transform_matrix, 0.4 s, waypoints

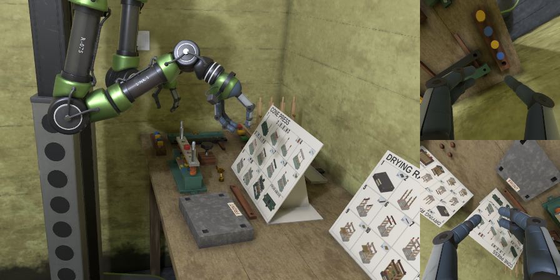R 433 -190 334, 42 4 -91, -82 43 -37, 29, tips 0 -24 146, 12 23 146, -12 23 146. L 154 472 176, -3 2 -100, -94 34 4, 50, tips 0 34 145, 12 -33 147, -12 -33 146. Base. Camera 345 -1281 700, 1 93 -36, 100 1 5
right matrix: -0.377 -0.824 0.422 0.433 -0.902 0.431 0.036 -0.190 -0.212 -0.367 -0.906 0.334; gripper: 0.029; thumb: 0.000 -0.024 0.146; index: 0.012 0.023 0.146; middle: -0.012 0.023 0.146
left matrix: -0.336 -0.941 -0.030 0.154 -0.942 0.335 0.022 0.472 -0.011 0.036 -0.999 0.176; gripper: 0.050; thumb: 0.000 0.034 0.145; index: 0.012 -0.033 0.147; middle: -0.012 -0.033 0.146
base: 0.000 0.000 0.000

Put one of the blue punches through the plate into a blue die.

right matrix: -0.378 -0.824 0.422 0.433 -0.901 0.431 0.036 -0.190 -0.212 -0.367 -0.906 0.334; gripper: 0.030; thumb: 0.000 -0.023 0.145; index: 0.012 0.022 0.146; middle: -0.012 0.022 0.146
left matrix: -0.087 -0.996 0.003 0.115 -0.996 0.087 0.001 0.470 -0.001 -0.002 -1.000 0.099; index: 0.012 -0.034 0.147
